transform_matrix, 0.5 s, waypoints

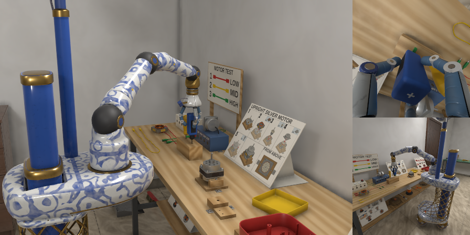R 542 354 172, -2 -1 -100, 6 100 -2, 49, tips 0 -31 146, 28 14 145, -31 16 146. Base. Camera -176 -1250 656, 36 90 -25, 93 -37 0
matrix: -0.998 0.056 -0.015 0.542 0.056 0.998 -0.015 0.354 0.014 -0.016 -1.000 0.172; gripper: 0.049; thumb: 0.000 -0.031 0.146; index: 0.028 0.014 0.145; middle: -0.031 0.016 0.146
base: 0.000 0.000 0.000

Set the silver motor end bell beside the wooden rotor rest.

matrix: -0.998 0.056 -0.008 0.543 0.056 0.998 -0.002 0.354 0.008 -0.003 -1.000 0.186; gripper: 0.073; thumb: 0.000 -0.044 0.146; index: 0.038 0.022 0.146; middle: -0.039 0.022 0.147
